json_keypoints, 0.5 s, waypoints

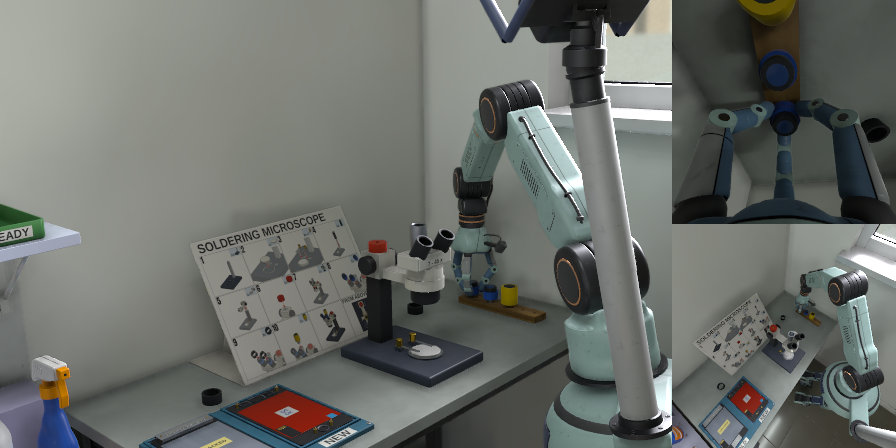R 287 -467 40, 0 0 -100, 87 49 0, 27, tips 0 -21 147, 20 11 146, -19 11 146. Base. Camera -146 1405 673, 37 -90 -24, -93 -37 -4
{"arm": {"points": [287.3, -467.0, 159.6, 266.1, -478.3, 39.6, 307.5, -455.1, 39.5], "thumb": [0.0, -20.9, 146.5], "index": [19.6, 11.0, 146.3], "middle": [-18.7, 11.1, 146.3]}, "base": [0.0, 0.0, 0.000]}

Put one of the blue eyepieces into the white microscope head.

{"arm": {"points": [289.1, -445.8, 200.3, 277.3, -455.2, 80.2, 305.8, -438.9, 80.6], "thumb": [0.0, -3.8, 138.6], "index": [-1.3, -0.9, 134.4], "middle": [2.6, -1.8, 134.6]}, "base": [-0.1, 0.1, 0.000]}
